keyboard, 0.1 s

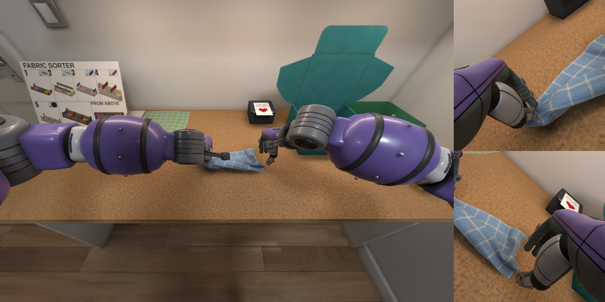R 131 374 341, -1 100 1, -17 -2 99, 36, tips 15 22 124, 21 73 125, 4 72 125, -13 73 122. L -69 416 359, 0 100 9, 0 9 -100, 0, tips 16 -44 122, 22 -56 125, 4 -55 124, -12 -51 122. Base. Head 0 46. Camera 462, 0 72 70, 100 0 0

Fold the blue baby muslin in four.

R> x1 L> f3 w2 k1
